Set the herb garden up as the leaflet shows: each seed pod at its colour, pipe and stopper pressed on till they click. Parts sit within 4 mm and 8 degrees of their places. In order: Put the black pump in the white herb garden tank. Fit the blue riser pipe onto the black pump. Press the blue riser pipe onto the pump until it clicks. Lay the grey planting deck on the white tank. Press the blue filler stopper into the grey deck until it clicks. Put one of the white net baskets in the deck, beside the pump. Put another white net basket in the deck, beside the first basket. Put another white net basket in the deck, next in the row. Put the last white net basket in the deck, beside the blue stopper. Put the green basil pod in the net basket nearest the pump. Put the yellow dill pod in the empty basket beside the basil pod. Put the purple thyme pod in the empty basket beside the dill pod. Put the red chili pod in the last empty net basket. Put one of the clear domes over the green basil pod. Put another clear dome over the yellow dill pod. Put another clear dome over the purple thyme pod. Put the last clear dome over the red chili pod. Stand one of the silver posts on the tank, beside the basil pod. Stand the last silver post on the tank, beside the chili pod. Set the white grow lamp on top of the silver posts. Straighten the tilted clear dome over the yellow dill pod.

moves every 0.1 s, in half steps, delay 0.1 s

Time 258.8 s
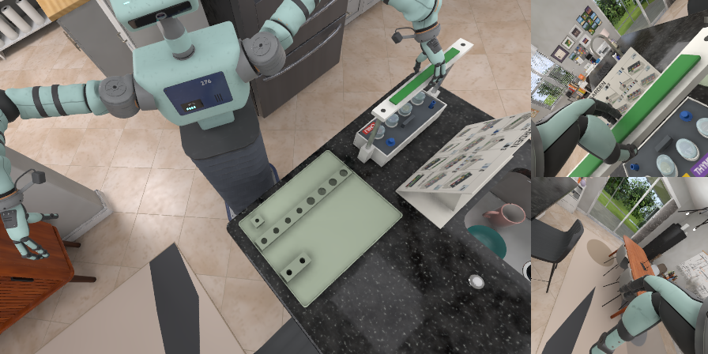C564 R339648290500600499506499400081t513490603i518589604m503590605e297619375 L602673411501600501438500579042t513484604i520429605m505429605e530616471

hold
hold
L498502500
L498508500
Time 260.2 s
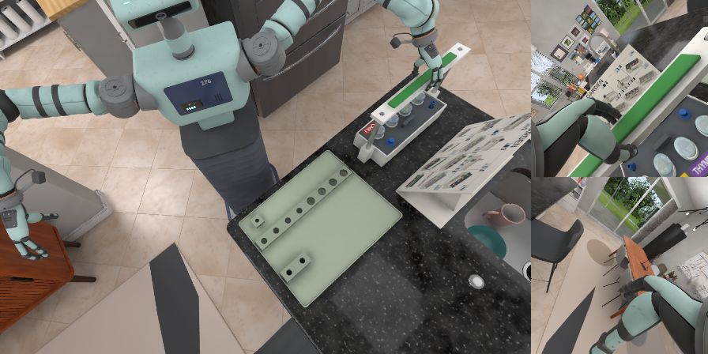C564 R339648290500600499506499400081t513490603i518589604m503590605e297619375 L602677411501600501438500579043t513484604i520429606m505429605e531616471

L498492500500498500500t500501500i500499500
L500474500t500501500i500498500m500498500
L498450500t500502500i500498500m500498500
L494424499t500507500i500494500m500494500
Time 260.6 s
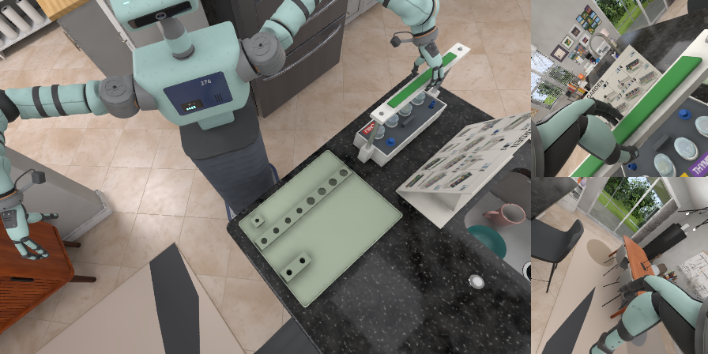C564 R339648290500600499506499400081t513490603i518589604m503590605e297619375 L602675411501600501438500579047t513486605i520427606m505427605e531616471

L489410496500498500500t500515500i500489500m500490500
L482422492500484500500t500515500i500490500m500490500
L475442489498472500500i500495500m500495500e476466501
L466448483498468500500i500501500m500500499e477478507
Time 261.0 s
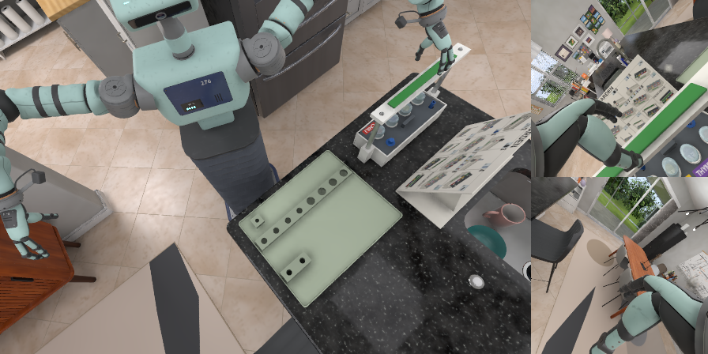C564 R339648291500600499506499400081t513490603i518589604m503590605e297619375 L600658410501600501434500575070t513499605i520416606m505417605e527611471

L461448482498466500500i500504500m500502500e489506515
L466454483498470500500m500502500e499522516
L473462489498476500500e502514508
L487478495e500504502
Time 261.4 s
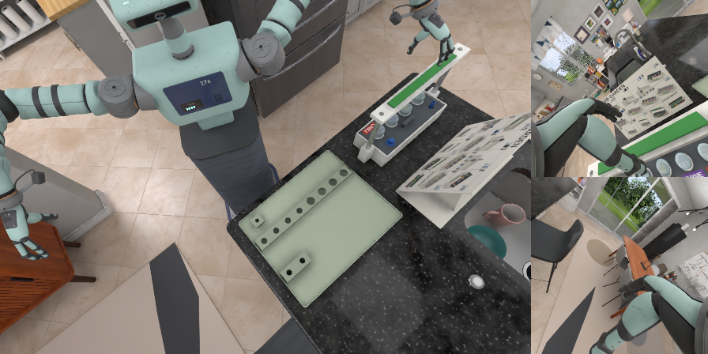C564 R339649290500600499506499400081t513490603i518589604m503590605e297619375 L592647406501600500418501557073t513503605i520418606m505418605e524610474

Le502502500
L500498498
L500498500500500500500
B499500500
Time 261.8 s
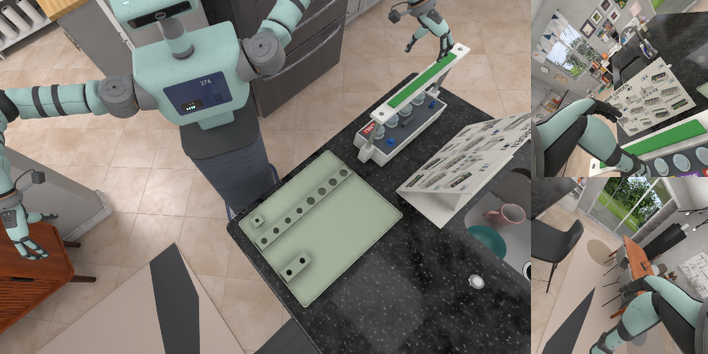C564 R339648290500600499506499400081t513490603i518589604m503590605e297619375 L590645405501600500415501552072t513503605i520418606m505418605e524611474

L498498500 B491501500
B477501500
B462502500
B452503500
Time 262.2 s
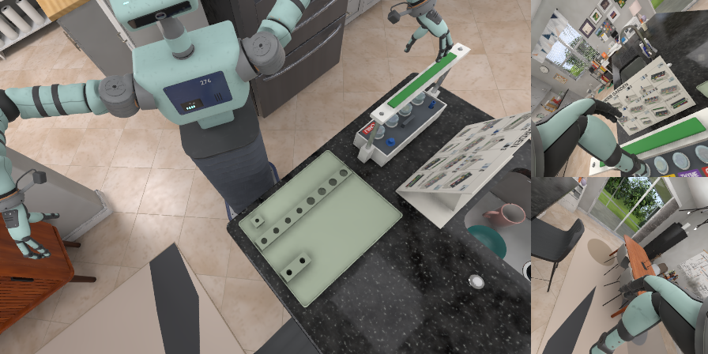C564 R339650292500600500506500400081t513490603i518589604m503590605e296619379 L590645407501600501415500552072t513503605i520418606m505418605e523611479

B449503501
B454503501
B464503500
B479501500
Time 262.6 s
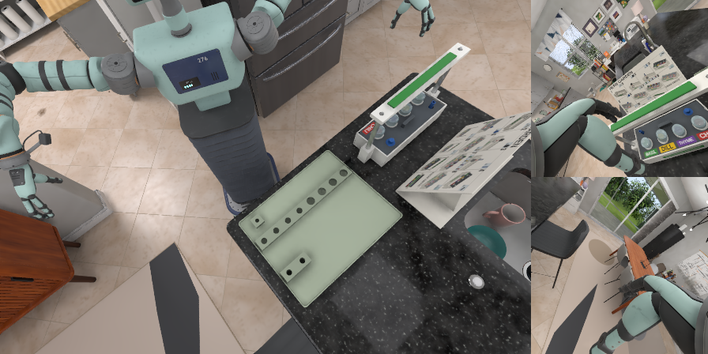C564 R334647319500600498506498400081t513490603i518589604m503590605e292619401 L585644435501600499415502552072t513503605i520418606m505418605e519611501

hold
hold
hold
hold
